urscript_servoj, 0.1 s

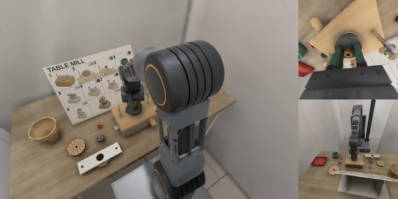R joints 4 7 124 0 48 -161, 412 -28 123, 1 0 -100, 39 92 0, 33. Torso joints 488. Base. Camera 7 127 662, 56 -33 -76, -51 -86 0
servoj([0.0778, 0.1270, 2.1702, -0.0020, 0.8375, -2.8170])
rq_move(165)
set_torso([0.488])
set_base([0.000, 0.000, 0.0000])

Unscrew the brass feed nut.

servoj([0.0775, 0.1273, 2.1702, -0.0024, 0.8374, -2.7729])
